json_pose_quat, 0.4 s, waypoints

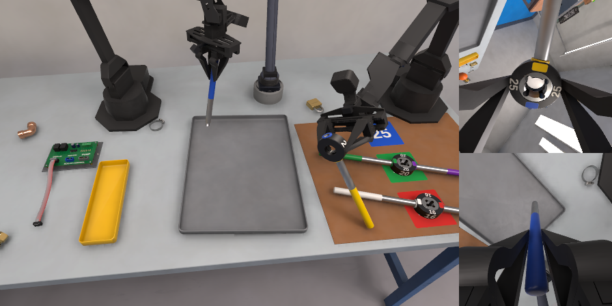R 171 -173 202, 9 -1 -100, -70 -72 -5, 15. L 411 85 180, 78 -62 0, 52 66 54, 59. Camera 839 -132 647, -67 -1 -75, 2 100 -2
{"right": {"position": [0.171, -0.173, 0.202], "rotation": [0.011, -0.925, 0.376, -0.045], "gripper": 0.015}, "left": {"position": [0.411, 0.085, 0.180], "rotation": [0.708, 0.413, 0.572, -0.034], "gripper": 0.059}}

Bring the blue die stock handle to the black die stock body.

{"right": {"position": [0.240, -0.091, 0.299], "rotation": [0.208, -0.917, 0.339, -0.035], "gripper": 0.005}, "left": {"position": [0.411, 0.085, 0.181], "rotation": [0.707, 0.413, 0.573, -0.034], "gripper": 0.049}}
